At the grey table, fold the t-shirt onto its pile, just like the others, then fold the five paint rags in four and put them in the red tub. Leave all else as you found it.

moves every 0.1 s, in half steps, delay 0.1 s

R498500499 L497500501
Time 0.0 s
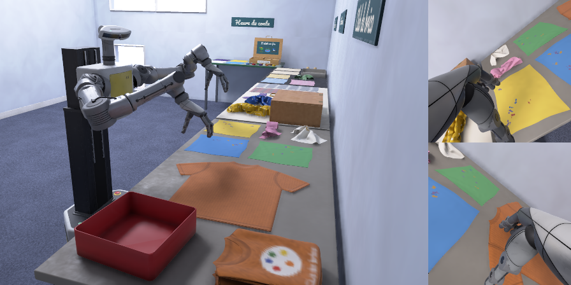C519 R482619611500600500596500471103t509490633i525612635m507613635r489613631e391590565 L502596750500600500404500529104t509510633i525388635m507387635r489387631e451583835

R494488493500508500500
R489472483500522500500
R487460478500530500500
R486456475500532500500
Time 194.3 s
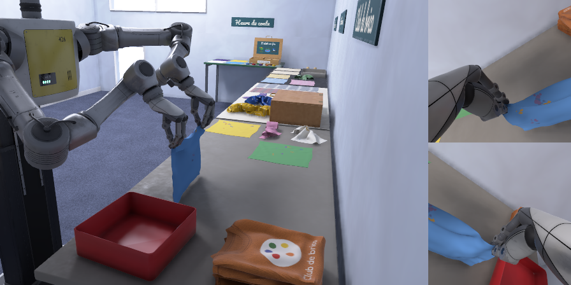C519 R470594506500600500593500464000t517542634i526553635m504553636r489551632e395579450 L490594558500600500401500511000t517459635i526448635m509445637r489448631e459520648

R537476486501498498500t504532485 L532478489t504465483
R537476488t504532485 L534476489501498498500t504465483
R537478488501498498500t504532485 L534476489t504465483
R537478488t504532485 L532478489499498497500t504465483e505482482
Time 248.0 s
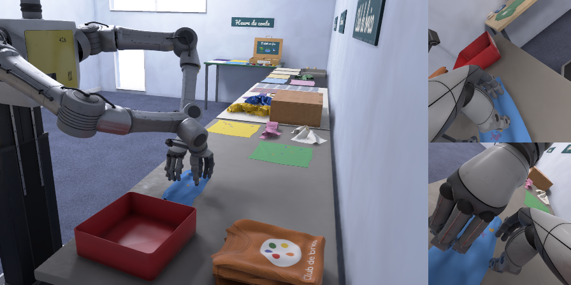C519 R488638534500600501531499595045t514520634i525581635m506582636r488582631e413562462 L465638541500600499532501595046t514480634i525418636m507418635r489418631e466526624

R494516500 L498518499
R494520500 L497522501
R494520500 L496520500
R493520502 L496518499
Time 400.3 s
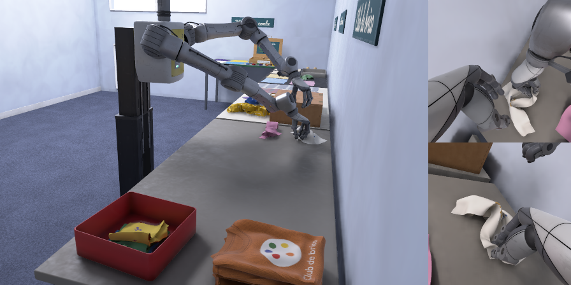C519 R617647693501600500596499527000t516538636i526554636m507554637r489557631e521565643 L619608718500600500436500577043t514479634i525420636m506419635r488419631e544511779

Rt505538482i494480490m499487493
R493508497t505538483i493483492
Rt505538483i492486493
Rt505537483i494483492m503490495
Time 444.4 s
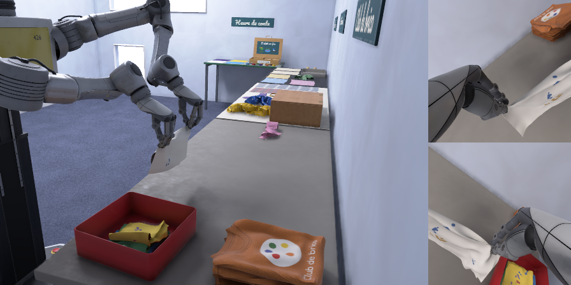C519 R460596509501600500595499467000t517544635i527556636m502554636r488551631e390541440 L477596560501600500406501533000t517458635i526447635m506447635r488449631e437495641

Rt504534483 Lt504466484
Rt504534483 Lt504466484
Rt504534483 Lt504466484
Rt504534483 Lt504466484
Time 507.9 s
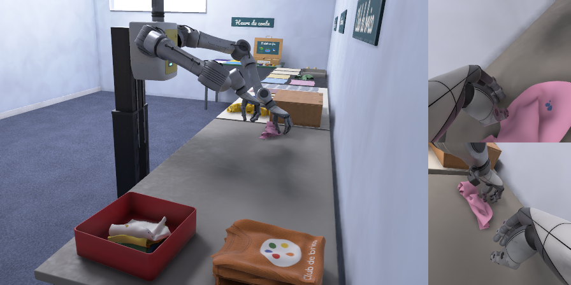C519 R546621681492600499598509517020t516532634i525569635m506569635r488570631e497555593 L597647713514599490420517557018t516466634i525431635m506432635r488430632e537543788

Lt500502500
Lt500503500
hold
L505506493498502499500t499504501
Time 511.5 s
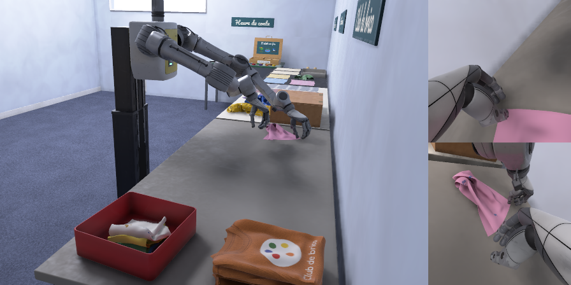C519 R559632686486598490597516517020t516532634i525569635m506569635r488570631e505558606 L618646693515598486428520566020t516467634i525431635m506432635r488430632e534564766

R528534511496500500500e516508538
R518534509498500499500e509508527
R512534507
R511534506
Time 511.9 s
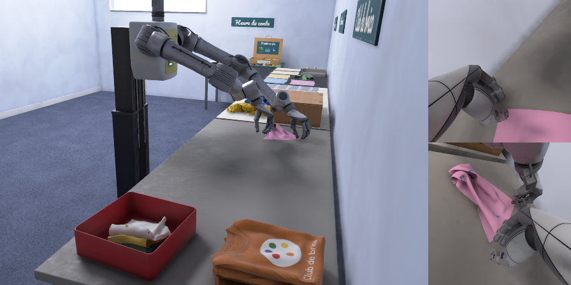C519 R565639688484598487597518516020t516532634i525569635m506569635r488570631e508560614 L618646693515598486428520566019t516467634i525431635m506432635r488430632e534564766

R507528503 Lt499503501
R504520500
R501516498
R500516500
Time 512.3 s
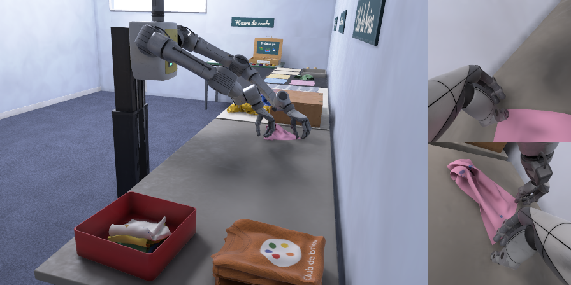C519 R566644689485598487597518516020t516532634i525569635m506569635r488570631e507564617 L618646693515598486428520566019t516467634i525431635m506432635r488430632e534564766

R501516498
R501514498
R501510498
hold
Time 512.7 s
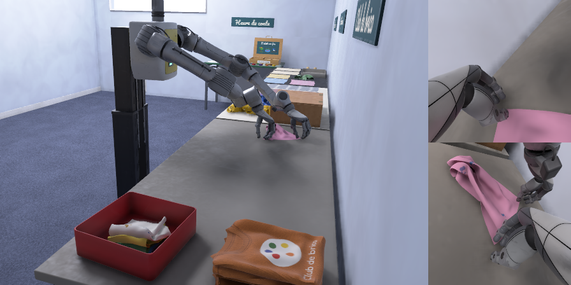C519 R567647689485598487597517516019t516532634i525568635m506569635r488570631e507565617 L618646693515598486428520566019t516467634i525431635m506432635r488430632e534564766

hold
R486506497 L493508491498502499500
R475504493i500502501 L488508481498504499500
R469504491 L484508475
R468506490i500502500 L485508473501504498500
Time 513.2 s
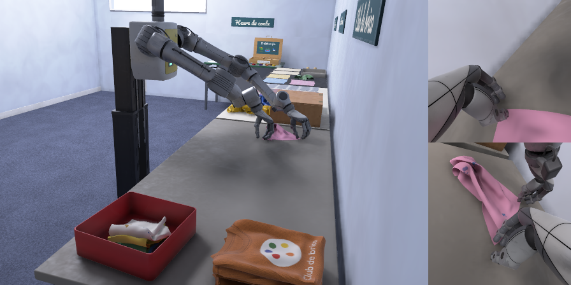C519 R564647688485598487597517516020t516532634i525568635m506569635r488570631e505566615 L618646691515598486429521567019t516467634i525431635m506432635r488430632e534564765

R469506491i500502500e495498485 L485508473501506498500
R469506491e495496485 L484508475
R469506491e495498485 L484508475498504499500t499504501
R469506491 L484508475498504499500
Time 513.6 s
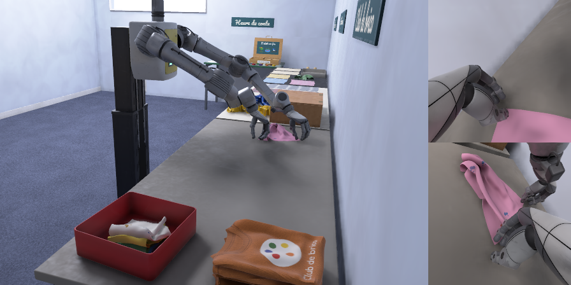C519 R559647687485598487597517516020t516532634i525569635m506569635r488570631e504566612 L616646686515598486431521569019t516467634i525431635m506432635r488430632e534564763

R469506491 L486508475498504499500
R469506492 L485508473498506499500
R469506491 L484508475
R469506491i501502501 L484508475500504500500
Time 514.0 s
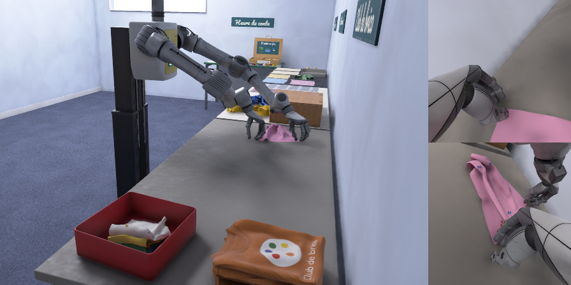C519 R553647685485598487597517516020t516532634i524569635m506569635r488570631e502567608 L614646681515598484433522571019t516467635i525431635m506432635r488430632e533565760

R469506491 L484508475498504499500
R471506491i501501501 L485508473498506499500
R477508487 L485508473t499504500
R483508483 L485508473498504499500
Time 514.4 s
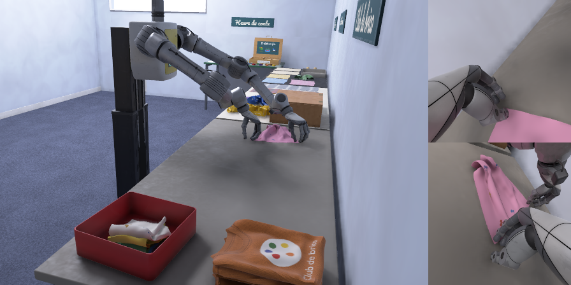C519 R547646683486598487597516517020t516532634i525569636m506569635r488570631e499568605 L611646676515598484435522573019t516467635i525431635m506432635r488430632e533566757

R486508482 L484508475498506499500
R487508482 L482508474t499504501
R488508481i500502500 L483508472500504500500
R488508481i500503500e497488486 L483508472500506500500
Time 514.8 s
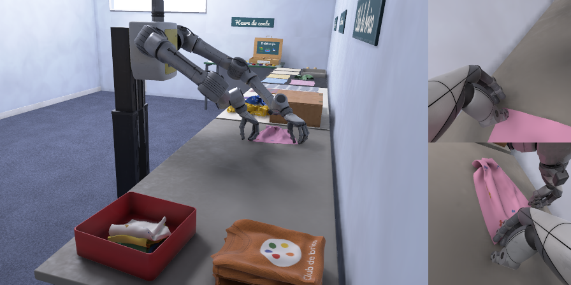C519 R545647680485598487597517517019t516532634i525568636m506569635r488570631e497568602 L609646671514597483437523575020t516468634i525431635m506432635r488430632e532567754

R488508481e496490488 L485508473498506499500
R488506481i500503501 L485508473499506497500
R487506482 L484508475
R487506482i500503501 L482508474498506499500
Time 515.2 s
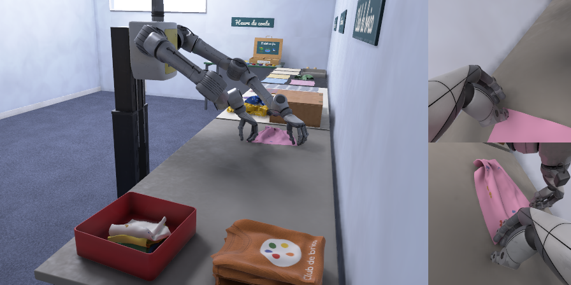C519 R543647676485598487597517516020t516532634i525568635m506569635r488570631e496567598 L607646666514597482440523577020t516468634i525431635m506432635r488430632e531567750

R488506481 L483508472
R488508481 L482508474498504499500
R487508482 L482508474500506500500
R487506482 L482508474500506500500
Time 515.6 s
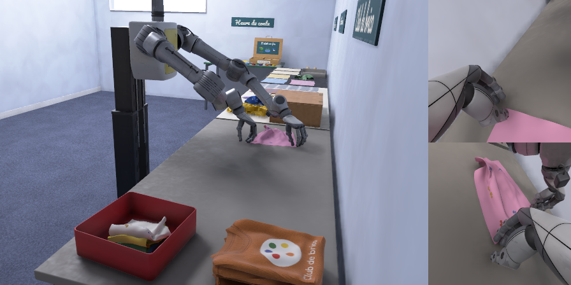C519 R540647673485598487597517517020t516532634i525569635m506569635r488570631e493566594 L604646660514597481443523579020t516468634i525431635m506432635r488430632e529568746

R488506481 L483508472498506499500
R488508481i500502501 L483508472
R487508482 L482508474498504499500
R487508482 L484508475498506499500
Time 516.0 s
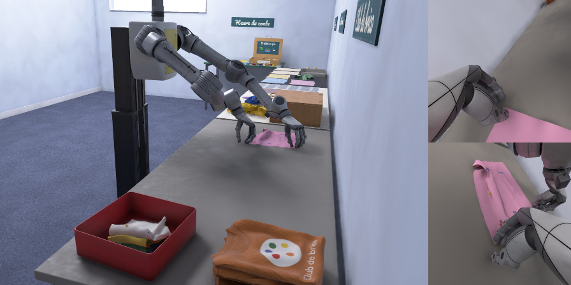C519 R538647669485598487597517517020t516532634i525569635m506569635r488570631e490566591 L601646654513597481446523581020t516468634i525431635m506432635r488430632e528570741

R487508482 L484508475498506499500
R487508482e496490488 L485508477498504499500
R492508488 L487508484t499503501
hold
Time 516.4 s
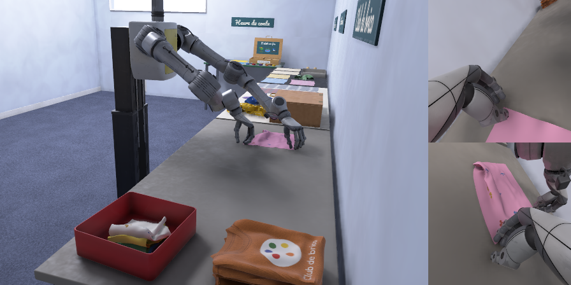C519 R537647666486598487597516517020t516532634i525568635m506569635r488570631e489565589 L599646649513597480449524583020t516468634i525431635m506432635r488430632e526571737

hold
hold
L496490500
L495470502500500500500
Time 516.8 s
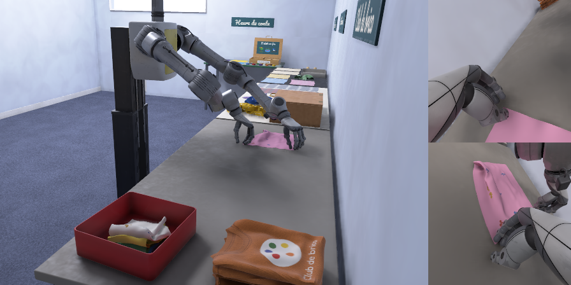C519 R537647666485598487597517517020t516532634i525568635m506569635r488570631e489565589 L599646649513597480449524583020t516467634i525431635m506432635r488430632e526571737

L497462520502496501500t500501500
R494506498i501504501 L492464544505492504500t500498499
L490468554505490504500
Ri501504501 L489468556505488504500t500498499
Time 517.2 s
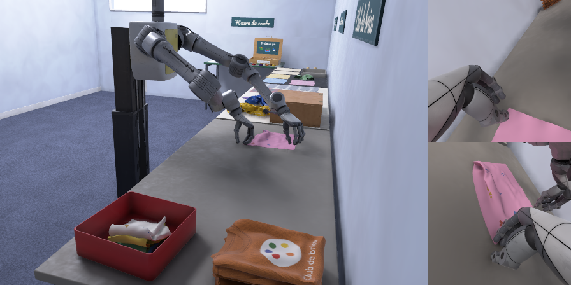C519 R537647665485598487597517517020t516532634i525568635m506569635r488570631e489564588 L598639654513598482445522581021t515469634i525431635m506432635r488430632e536554749

L490470554506488507500t500499500
L493470553506488507500
L491472552507490505500
Ri500504501 L492472555507490505500
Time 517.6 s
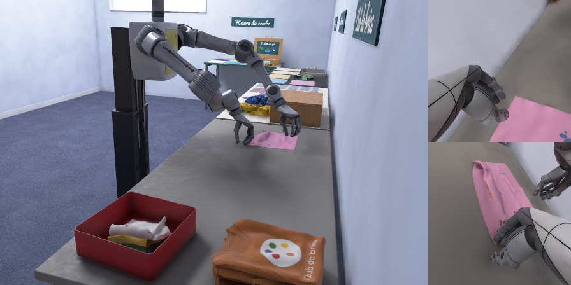C519 R537647665485598487597517517020t516532634i525568635m506569635r488570631e489564588 L596633664511598486438518577020t516468634i525431635m506432635r488430632e540540754

L489480562506488507500
L488488566506486507500
L487494568505486504500
L487494568505488504500e501464537
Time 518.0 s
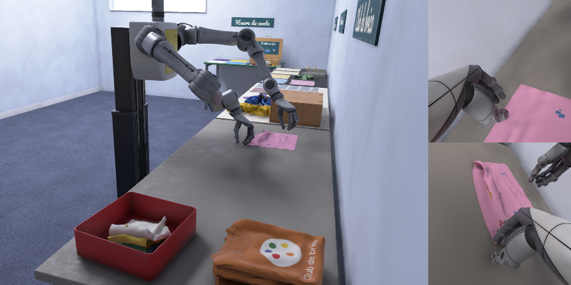C519 R537647665485598487597517517020t516532634i525569635m506569635r488570631e489564588 L594629679509599491430512570020t516468634i525431635m506432635r488430632e542523760

L486496570504488506500e500472545
L486494570504488506500e499472542
L487494568505486504500e497474542
L487496568505486504500e496476539
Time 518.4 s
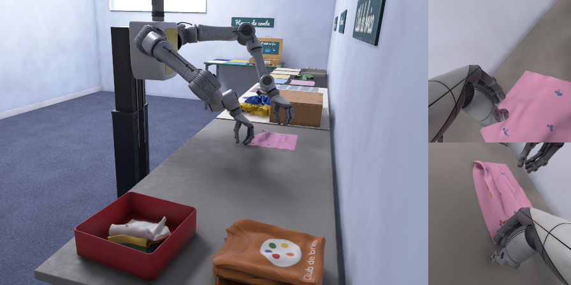C519 R537647665485598487597517517020t516532634i525568635m506569635r488570631e489564588 L591627694506600494423508564020t516468634i525431635m506432635r488430632e542517770

Ri501504501 L487496568504488506500e494478543
L487494568504488506500e493482547
L486496570503486503500e491488552
L486496570503486503500e488494560
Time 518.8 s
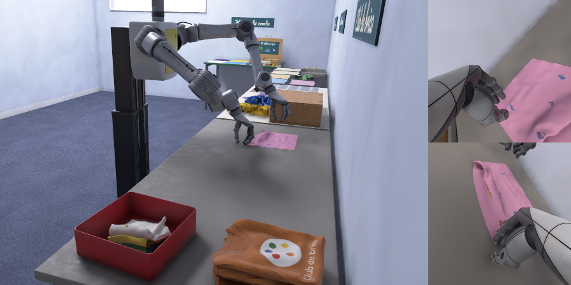C519 R537647665485598487597517517020t516532634i525568635m506569635r488570631e489564588 L588626709503600497417504556020t516468634i525431635m506432635r488430632e540514782

L485496567505488504500e486494559
L487496563504488506500e486498554
L491498540e491494531
Le498496506
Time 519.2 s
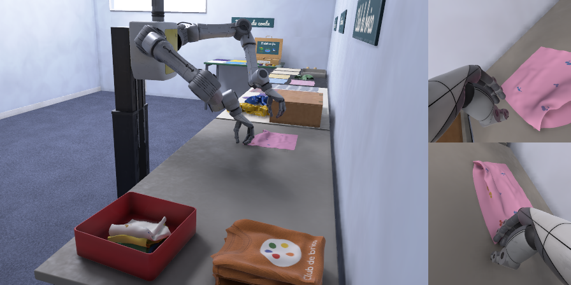C519 R537647665485598487597517516020t516532634i525569635m506569635r488570631e489564588 L586624723500600500412500548020t516468634i525431635m506432635r488430632e537513794

L498502499
hold
L494504498
L475512493506502502500e503506493
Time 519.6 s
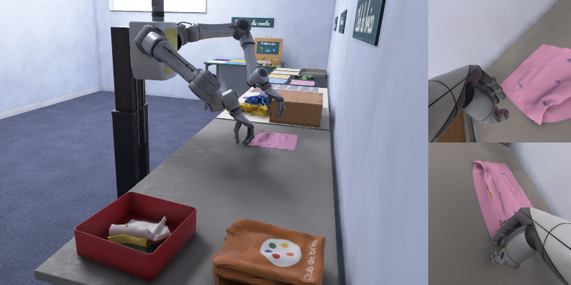C519 R537647665485598487597517516020t516532634i525568635m506569635r488570631e489564588 L585624723500600500412500548020t516468634i525431635m506432635r488430632e537513793

L456520486509504504500e505512487
L447526482511504504500e506516485
Ri501505501 L444526479513506505500e506524485
L444526479513506505500e506524483
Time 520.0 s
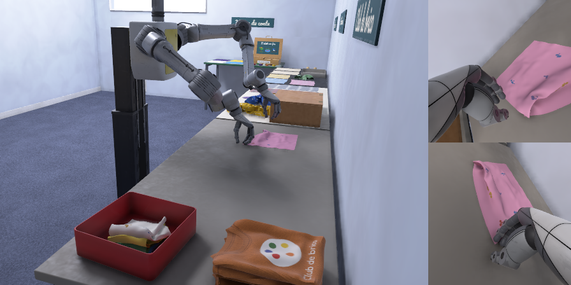C519 R537647665485598487597517516020t516532634i525568635m506569635r488570631e489565588 L577629720497600506414494550020t516468634i525431635m506432635r488430632e538518792

L445526481511504506500e506522483
L445528481511504506500e508516473
L448528480511506504500e510510463
L467530485507504503500e509512471
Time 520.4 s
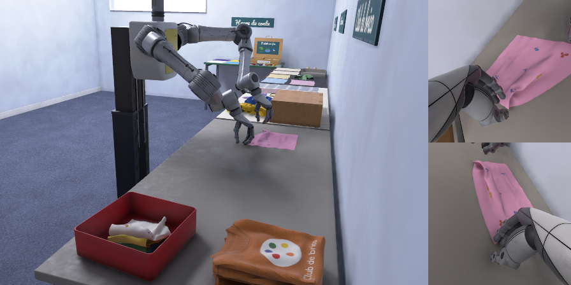C519 R537647665485598487597517516020t516532634i525569635m506569635r488570631e489564588 L566633717494599514416487552020t516468634i525431635m506432635r488430632e539521789

L489532489
Ri500504502 L498536493
L500534496
L501528498
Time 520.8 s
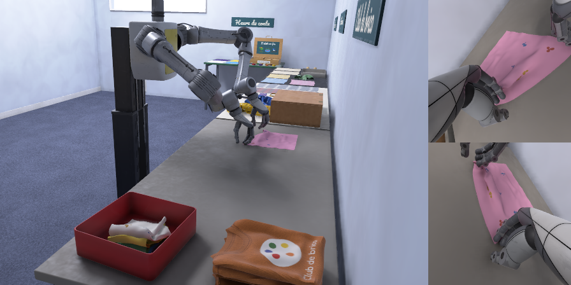C519 R537647665485598487597517516020t516532634i525568635m506569635r488570631e489564588 L562640714493598517417484553020t516468634i525431635m506432635r488430632e540526784

Ri501505501 L501520498
L503516499
L500516500
Ri501505501 L500516500
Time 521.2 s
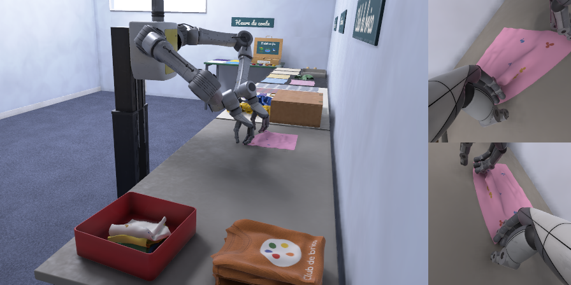C519 R537647665485598487597517516020t516532634i525568636m506569635r488570631e489564588 L563645714493598517417484553020t516468634i525431635m506432635r488430632e540532783

L502516501
hold
Ri501505501
hold
